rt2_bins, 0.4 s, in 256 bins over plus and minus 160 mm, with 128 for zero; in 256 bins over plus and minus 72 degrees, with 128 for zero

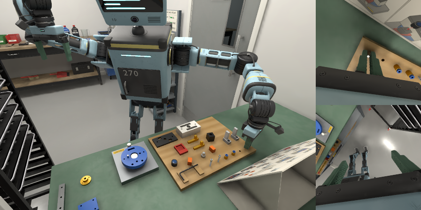R 410 -257 410, 0 0 -100, 0 -100 0, 110. L 385 600 35, 0 1 -100, 80 -61 0, 8. Base. Camera 1008 296 603, -83 -16 -53, -19 98 0

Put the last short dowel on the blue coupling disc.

0 128 128 128 128 128 128 0 128 128 131 128 128 128 254 128 128 128
